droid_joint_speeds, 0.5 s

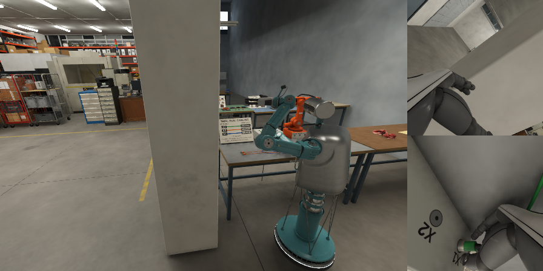R joints 37 14 34 70 33 -58 150, 656 -514 51, 99 -14 4, 8 23 -97, 17, tips 14 24 124, 15 70 125, 6 43 71. L joints 112 47 -26 123 44 -115 141, 444 298 665, 90 -43 6, -44 -88 18, 96, tips 15 12 123, 21 -106 124, 4 -106 125. Torso joints 267. Base. Camera -55 1383 850, 61 -70 -36, -76 -65 -2

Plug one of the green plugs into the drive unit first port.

[-0.23, -0.06, 0.05, 0.43, -0.03, -0.21, 0.09, 0.82, 0.003, 0.000, 0.000, 0.000, 0.000, 0.000, 0.000, 0.001, 0.009, 0.00, 0.00, 0.00, 0.00, 0.00, 0.00, 0.00, 0.00, 0.000, 0.000, 0.000, 0.000, 0.000, 0.000, 0.000, 0.000, 0.000, 0.000, 0.000, 0.000, 0.000]
